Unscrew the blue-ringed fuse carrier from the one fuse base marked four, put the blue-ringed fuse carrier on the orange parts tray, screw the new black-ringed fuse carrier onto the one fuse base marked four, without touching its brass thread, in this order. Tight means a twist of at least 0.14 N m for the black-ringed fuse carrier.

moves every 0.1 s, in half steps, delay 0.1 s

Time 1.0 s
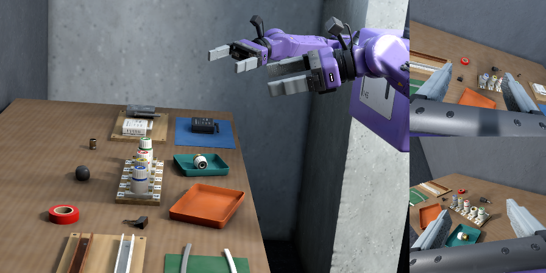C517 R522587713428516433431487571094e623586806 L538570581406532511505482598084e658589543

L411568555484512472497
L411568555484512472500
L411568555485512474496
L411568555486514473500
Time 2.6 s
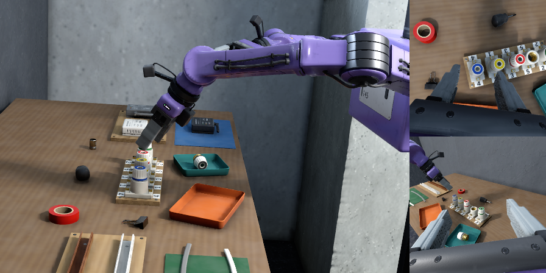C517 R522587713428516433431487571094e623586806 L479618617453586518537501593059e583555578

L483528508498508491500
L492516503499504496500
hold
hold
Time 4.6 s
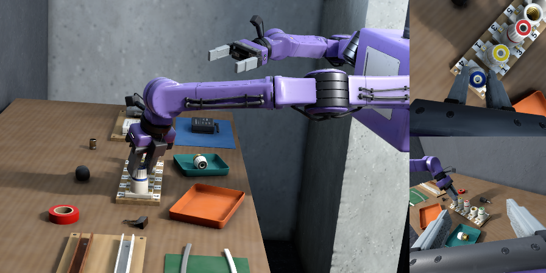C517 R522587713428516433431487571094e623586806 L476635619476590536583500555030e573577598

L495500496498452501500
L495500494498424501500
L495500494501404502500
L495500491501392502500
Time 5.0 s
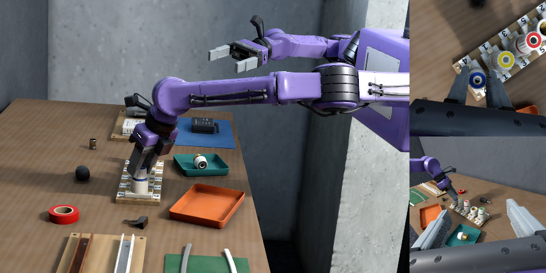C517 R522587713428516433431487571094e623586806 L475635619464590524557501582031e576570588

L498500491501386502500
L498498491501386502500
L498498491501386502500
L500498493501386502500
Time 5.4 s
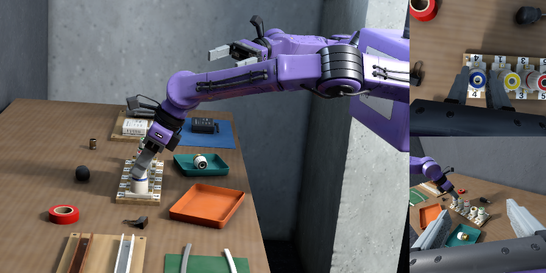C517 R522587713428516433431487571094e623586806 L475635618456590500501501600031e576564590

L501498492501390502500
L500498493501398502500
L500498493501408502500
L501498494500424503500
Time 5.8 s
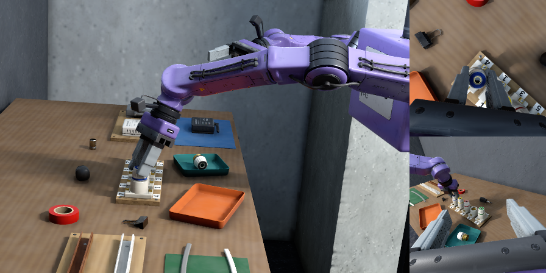C517 R522587713428516433431487571094e623586806 L476635617466590473440501580030e573564605

L500498497500454503500
L499498498500490503510
L496498498501530502508
L497500500501560502500
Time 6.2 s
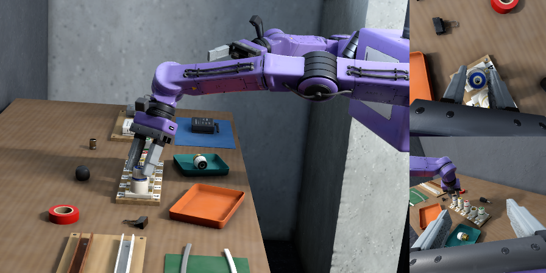C517 R522587713428516433431487571094e623586806 L476635616473590465422501563040e572573617

L497502502500582500500e511434413
L499502506502600499500
L499500508502614499500
L502500509502622499500
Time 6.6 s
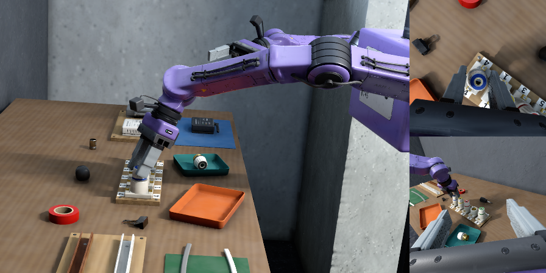C517 R522587713428516433431487571094e623586806 L475635617459590486470501595038e574561599

L500500507503624500500
L502500506502624499500
L501500504503620500500
L502500506503608500500
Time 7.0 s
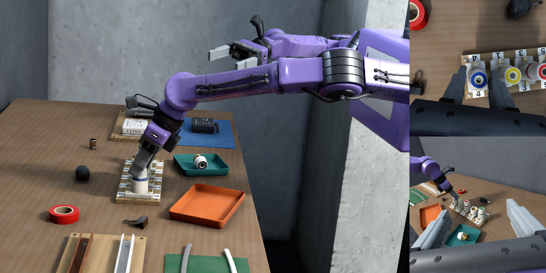C517 R522587712428516433431487571094e623586806 L475635618459590514534501594038e576565589

L502500503503594500500
L504500505500580500500
L502500503500554500500
L501502504500522500462
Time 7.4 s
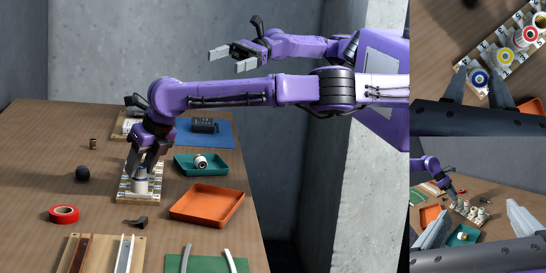C517 R522587712428516433431487571094e623586806 L476635618473590534579500561038e574574592

L498500501500480500500
L498500497500448500500
L495500494500426503500
L497498492498408501500
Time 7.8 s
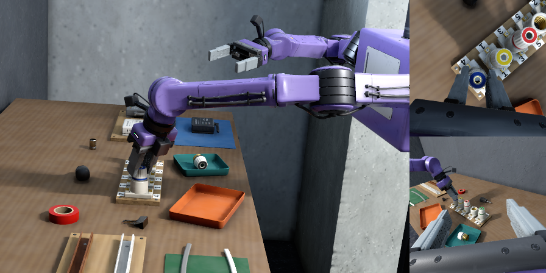C517 R523587713428516433431487571094e623586806 L476635619469590531571500570030e574574593

L497498492498394501500
L498498491500382500500e500438523
L498500491501378502500e491448555
L498500491501376502500
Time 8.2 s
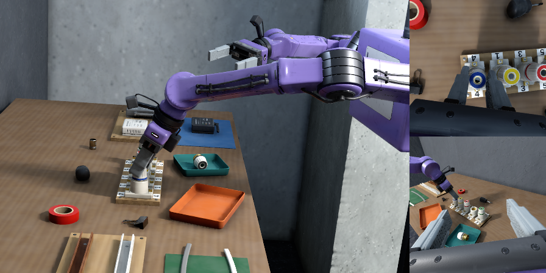C517 R522587713428516433431487571094e623586806 L475635618456590502505500600030e576562591

L501498492500376500500
L501498492501386502500
L500498493500402503500
L501498494500414503500
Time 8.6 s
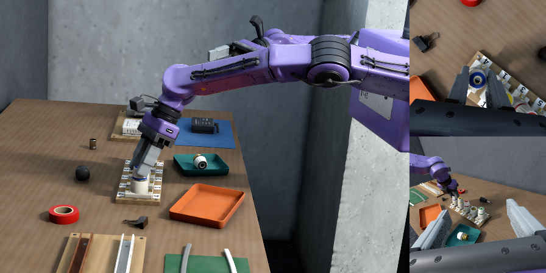C517 R522587713428516433431487571094e623587806 L476635617464590476446501584030e573562604

L500498497500438503500
L500498497500466503510
L496500498500508503508
L496500498501544502500
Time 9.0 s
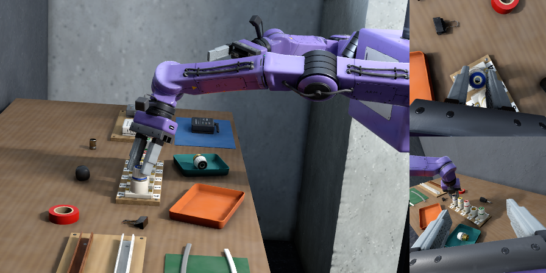C517 R522587713428516433431487571094e623587806 L476635617474590465421501561030e572572618

L496500501501570502500
L496500501502590499500
L498502507502606499500
L500500507502618499500
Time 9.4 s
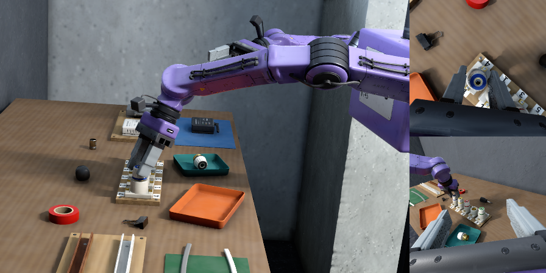C517 R522587712428516433431487571094e623587806 L475635617462590478452501588038e573563606

L502498509502624499500
L500498507502626499500
L500500507502624499500
L502502506503616500500
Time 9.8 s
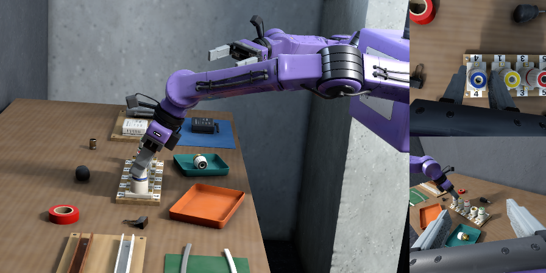C517 R522587712428516433431487571094e623587806 L475635618459590513533501595038e576566588

L504500505503602500500
L502500503503592500500
L502500503501570502500
L502502503501542502500
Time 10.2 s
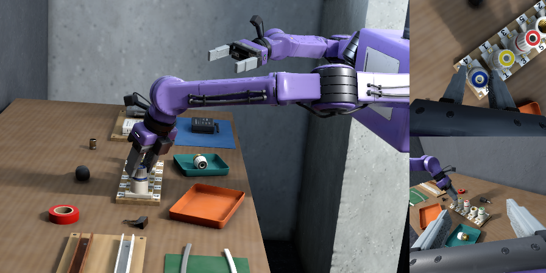C517 R522587712428516433431487571094e623587806 L476635619473590534579500562038e574575595

L501500502500502500462
L500500500500464500500
L495498494500434500500
L497498492500416500500
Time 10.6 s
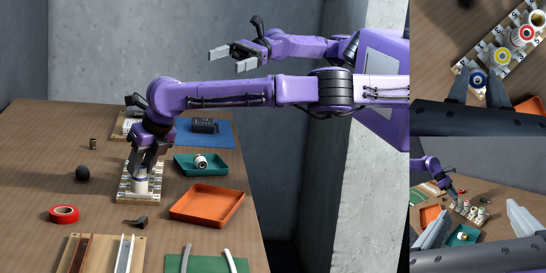C517 R523587713428516433431487571094e623587806 L476635619471590533575500566030e574575594

L497498492500400500500e513436477
L498498491498388501500e505434506
L498498491500380500500e496440541
L500498490500376500500
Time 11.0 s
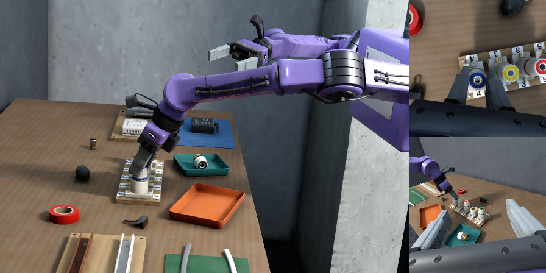C517 R522587713428516433431487571094e623586806 L475635618457590506515500599030e576563590

L500498490500376500500
L501498492498380501500
L501498492498394501500
L501498494500406503500
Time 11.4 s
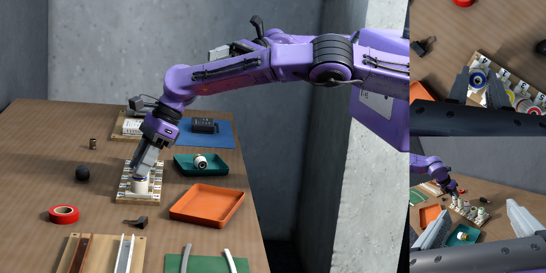C517 R522587713428516433431487571094e623587806 L475635617462590479452501588030e574561602

L502498496500424503500
L500498497500452503500
hold
hold
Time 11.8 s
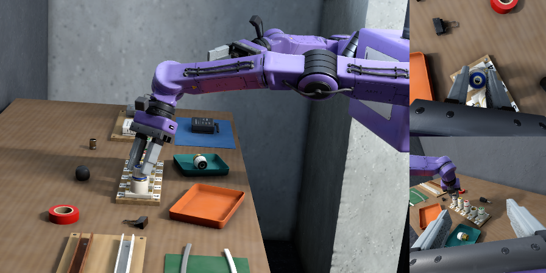C517 R522587713428516433431487571094e623586806 L476635617474590465420501560030e572573618

hold
hold
L497498500500528500510
L497500500500554500508
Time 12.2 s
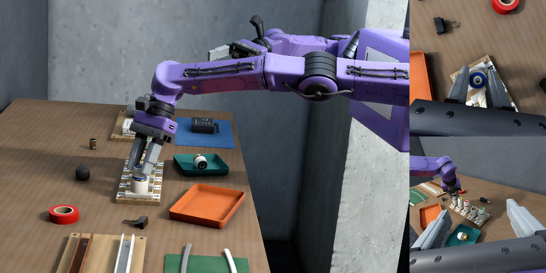C517 R522587713428516433431487571094e623586806 L476635617474590465420501560030e572573618

L498500501501578502500
L499502506503594500500
L499500508502610499500
L499500508502622499500
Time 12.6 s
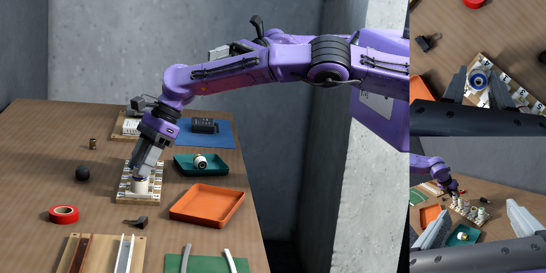C517 R522587712428516433431487571094e623587806 L475635617460590480456501590038e573562605

L499500508502626499500
L500500507503626500500
L502500506502622499500
L504500505503612500500
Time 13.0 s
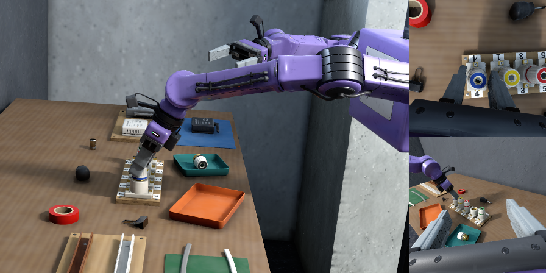C517 R522587712428516433431487571094e623587806 L475635618458590512529501596038e576564590

L504500505503600500500
L504500505503586500500
L502500503501562502500
L502500503500532500462
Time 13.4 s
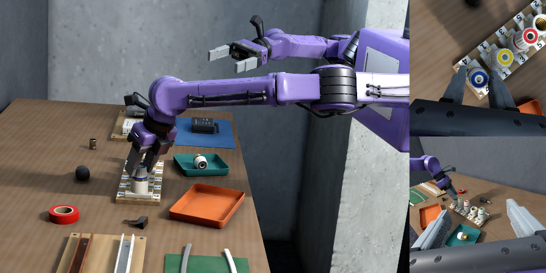C517 R522587712428516433431487571094e623587806 L476635619474590535580500560038e574575595

L498500501500488500500
L495500496498452501500
L496500495498426501500
L495500494498408501500e520438457
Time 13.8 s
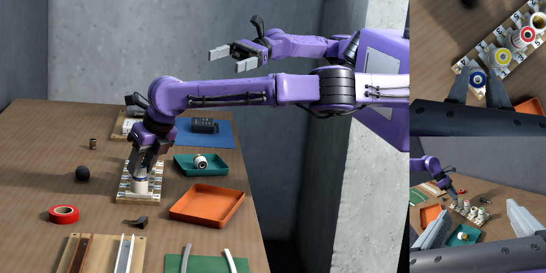C517 R523587712428516433431487571094e623586806 L476635619468590529568500573030e575572590

L495500494500394500500
L497500492500384500500
L497500492500378500500
L498500491500376500500
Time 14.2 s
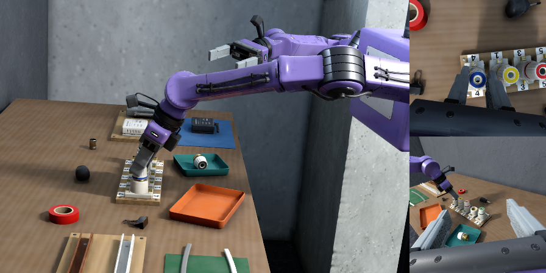C517 R523587713428516433431487571094e623586806 L475635618457590507517500599030e576564589

L500500493500376503500
L500500493500386503500
L500500493500398503500
L501500494500412503500
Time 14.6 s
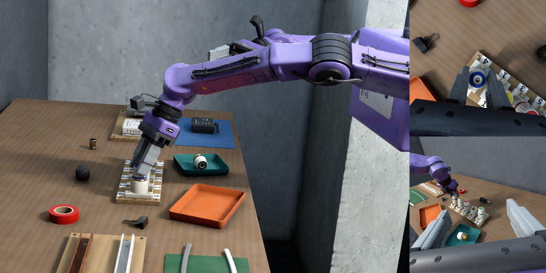C517 R522587713428516433431487571094e623586806 L476635617463590476447501585030e573561604

L500498497500436503500
L499500498500466503510
L496500498501508502508
L497502500500546500500
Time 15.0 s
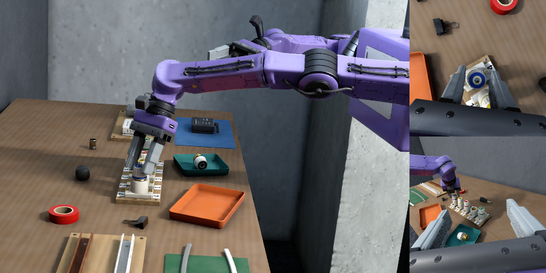C517 R522587713428516433431487571094e623586806 L476635617473590465422500562040e572571617

L498500501500572500500
L499500506502592499500
L500500507502608499500
L499500506502620499500
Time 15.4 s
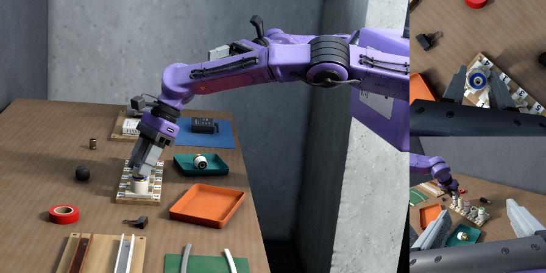C517 R522587713428516433431487571094e623586806 L475635617460590483462501592038e574561601

L500500507502624499500
L499498506503624500500
L500500507503622500500
L501500504503614500500
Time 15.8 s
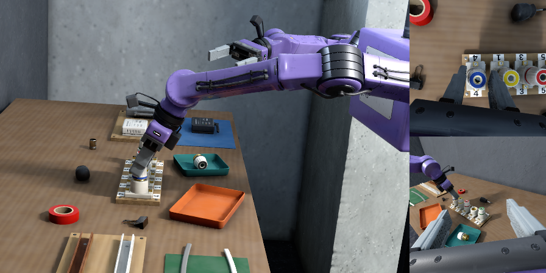C517 R522587712428516433431487571094e623586806 L475634618458590511526501597038e576563590

L502502503503600500500
L502500503500590500500
L502500503500568500500
L504500505500540500462
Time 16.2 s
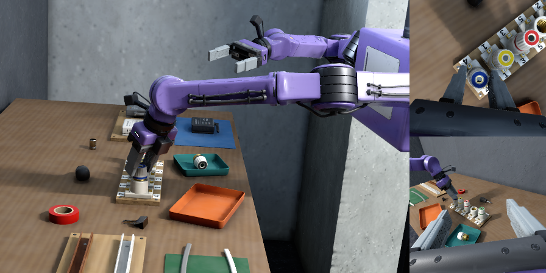C517 R522587712428516433431487571094e623586806 L476634619472590533576500565038e575573591

L501500502500496500500
L496500495500458503500
L496500495501430502500
L497500492500412500500e520440454
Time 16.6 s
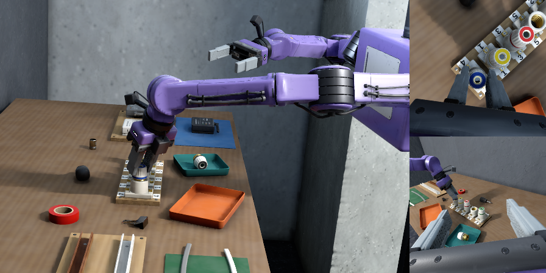C517 R523587712428516433431487571094e623586806 L476634619468590530570500572030e575572590

L497500492500396500500e513434485
L498500491500386500500e502436516
L498500491500380500500
L501500492500376500500
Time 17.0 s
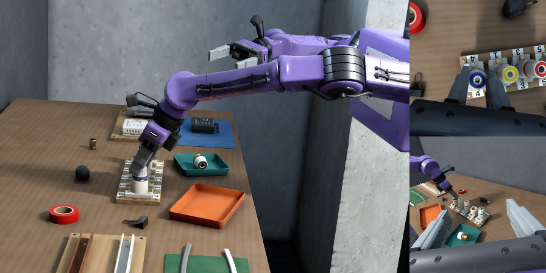C517 R522587713428516433431487571094e623586806 L475634618457590509520500598030e576564589

L501500492500374500500
L502500493500382500500
L501500494500396500500
L501500494500408503500
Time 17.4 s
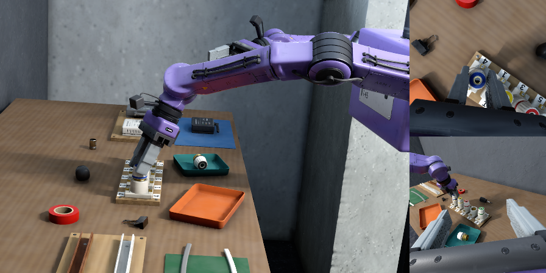C517 R522587713428516433431487571094e623586806 L476634617465590475443501582030e573563607

L500500497500430503500
L502500499500458503500
L499500498501500502510
L497500500501540502508
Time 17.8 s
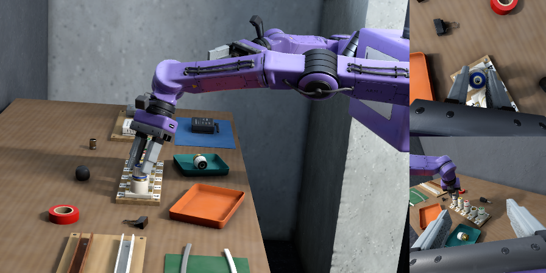C517 R522587713428516433431487571094e623586806 L476634616474590464421501561035e572572618

L497500502503568500500
L499500506502588499500
L498500507502604499500
L499500508502618499500
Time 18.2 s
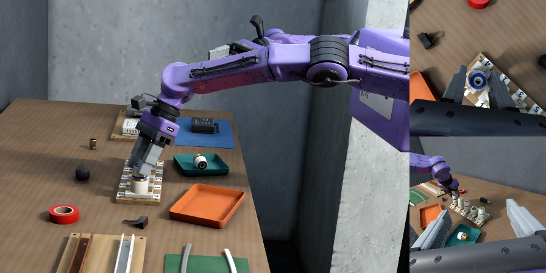C517 R522587713428516433431487571094e623586806 L475634617461590481458501591038e574561603

L500500507503624500500
L502500506503624500500
L501500504501622502500
L501500504500616500500
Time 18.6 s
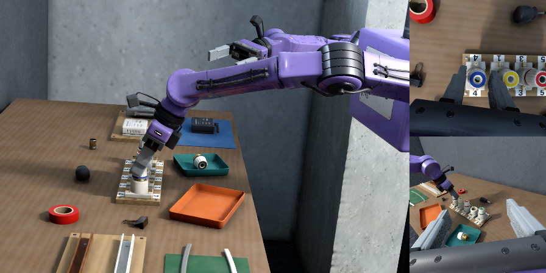C517 R522587712428516433431487571094e623586806 L476634618457590509522500598038e576562590

L501500504500604500500
L502500503502592499500
L502500503503572500500
L502500503503546500500
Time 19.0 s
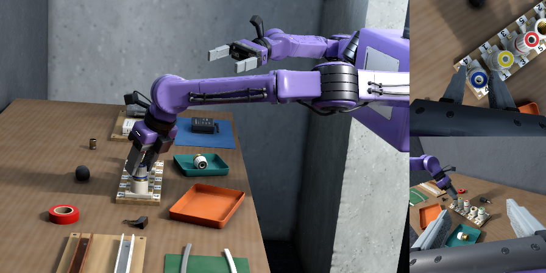C517 R522587713428516433431487571094e623586806 L476634619471590532575500567038e575572591

L501500502500506500462
L499500498500466500500
L499500496498436501500
L497500492498414501500e521442449
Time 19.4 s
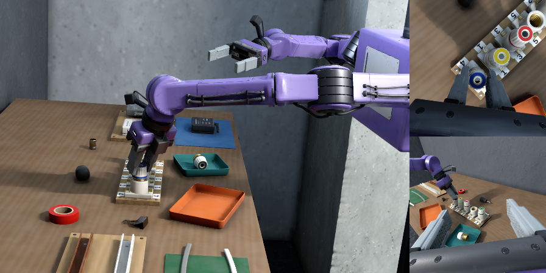C517 R523587713428516433431487571094e623586806 L476634619469590531572500570030e575573591

L497500492500400500500
L498500491500386500500
L498500491500380500500
L501500492500376500500
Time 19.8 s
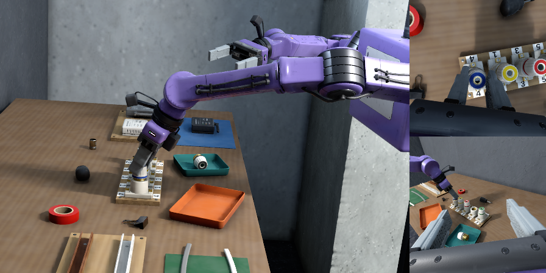C517 R522587713428516433431487571094e623586806 L475634618457590510524500597030e576565588

L501500492500376500500
L502500493500380500500
L502500493500394500500
L501500494500406503500
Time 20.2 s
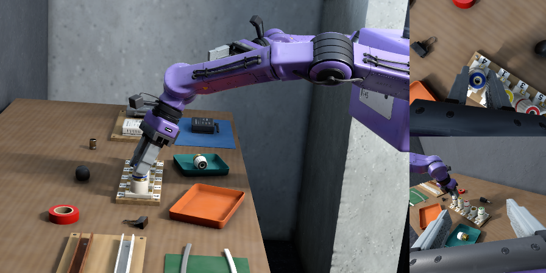C517 R522587713428516433431487571094e623586806 L475634617464590476446501584030e573562606

L502498496500424503500
L502498499500452503500
hold
hold
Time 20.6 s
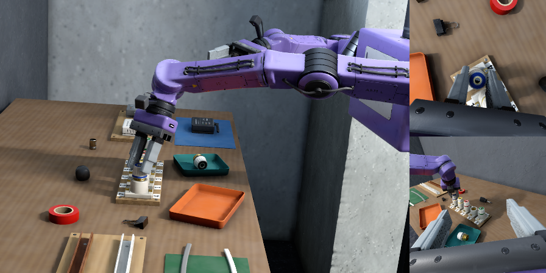C517 R522587713428516433431487571094e623586806 L476634616474590465421501561030e572571617

hold
hold
L497500500500528500510
L497500500500556500508
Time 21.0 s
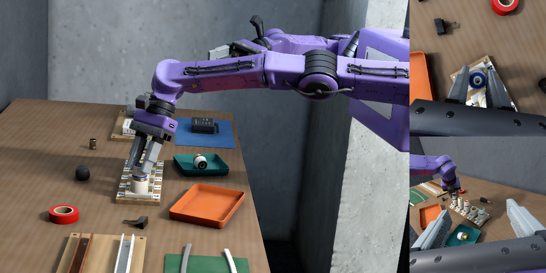C517 R522587713428516433431487571094e623586806 L476634616474590465420500561030e572572618

L497500502500582500500
L499500506503598500500e518438403
L499500508502612499500
L500500507502622499500
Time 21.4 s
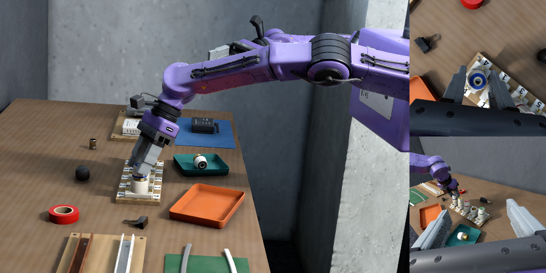C517 R522587713428516433431487571094e623586806 L475634617460590481458501591038e573561605

L502500509502624499500
L501500504503624500500
L501500504503622500500
L501500504501612502500
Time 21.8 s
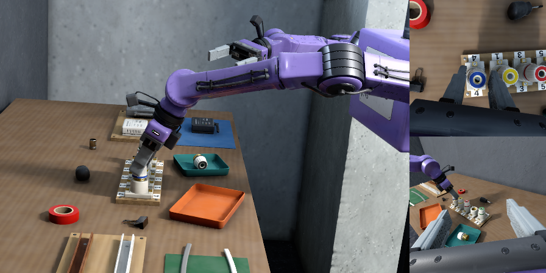C517 R522587712428516433431487571094e623586806 L475634618458590513531501595038e576563590

L504500505500600500500
L502502503500584500500
L502500503502558499500
L501502502502524499462
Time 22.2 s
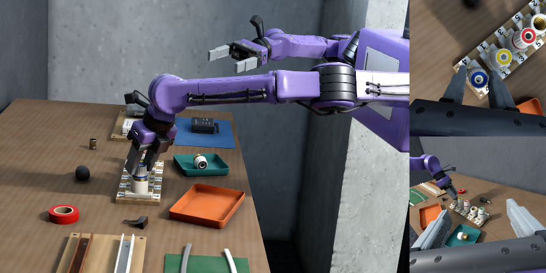C517 R522587712428516433431487571094e623586806 L476634619473590534579501562038e574573592

L500500500500480500500
L499500498498444501500
L495500494500420503500
L497500492501402502500
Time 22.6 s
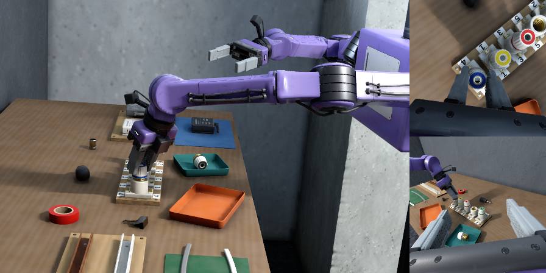C517 R523587713428516433431487571094e623586806 L476634619469590530570500571030e574573592

L497500492500390500500e510436500
L498500491500380500500
L500500493500378500500
L501500492500376500500
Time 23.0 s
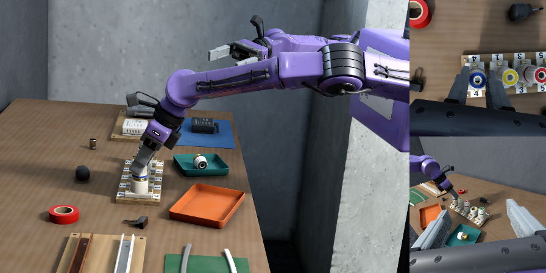C517 R522587713428516433431487571094e623587806 L475634618456590500502500600030e576560593

L502500493500378500500
L502498493500388500500
L501498494500402503500
L502498496500418503500
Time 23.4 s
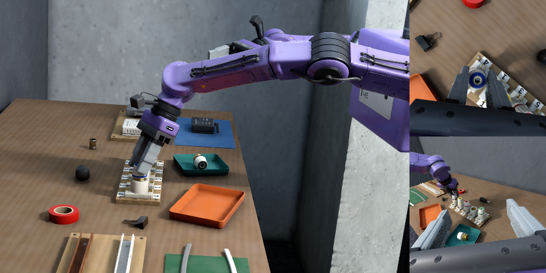C517 R522587713428516433431487571094e623587806 L476634617467590472437501578030e572563610

L502498499500446503500
L500498500501478502510
L497500500501520502508
L497500500501554502500
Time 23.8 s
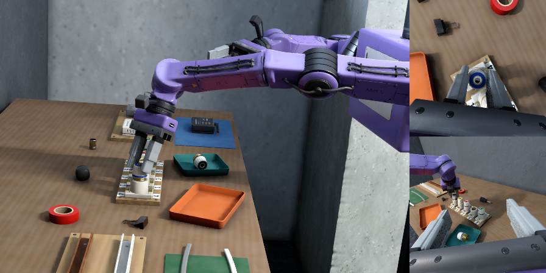C517 R522587713428516433431487571094e623587806 L476634617473590465421501562040e572571618

L498500501500578500500
L499500506502596499500
L499500508502612499500
L499500508502622499500e522490405
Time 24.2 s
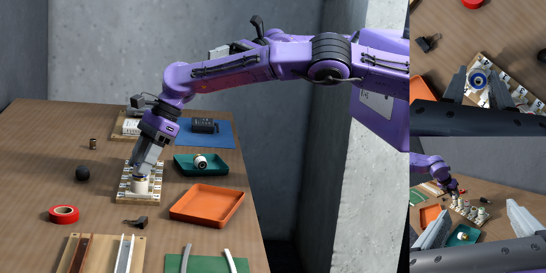C517 R522587713428516433431487571094e623587806 L475634617461590481458501591038e573561605

L500500507503626500500
L499500506501624502500
L501500504501620502500
L501500504500610500500
